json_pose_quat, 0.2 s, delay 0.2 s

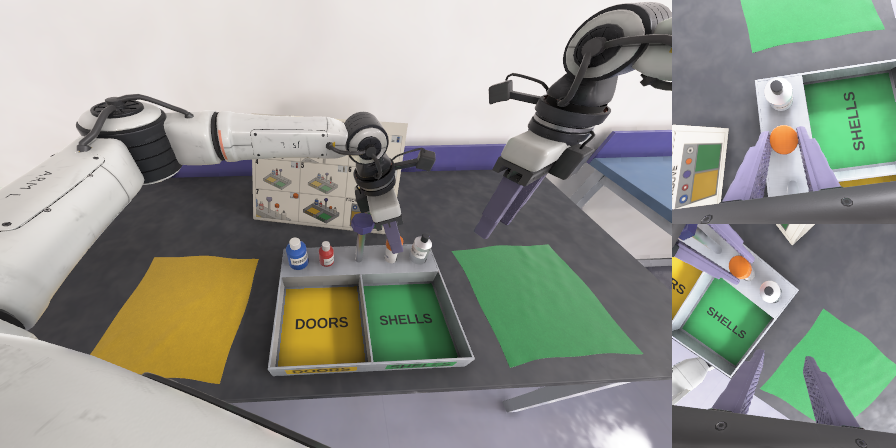R 519 -150 224, -1 0 -100, 77 -64 -1, 53. L 522 8 116, 12 -32 -94, -94 -35 0, 35. Base. Head 18 46. Camera 147 25 533, 66 21 -72, 31 -95 0
{"right": {"position": [0.519, -0.150, 0.224], "rotation": [0.003, -0.906, -0.424, 0.005], "gripper": 0.053}, "left": {"position": [0.522, 0.008, 0.116], "rotation": [0.099, 0.810, -0.560, 0.144], "gripper": 0.035}, "base": [0.000, 0.000, 0.000], "head": [0.313, 0.804]}

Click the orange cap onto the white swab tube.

{"left": {"position": [0.522, 0.008, 0.106], "gripper": 0.026}}
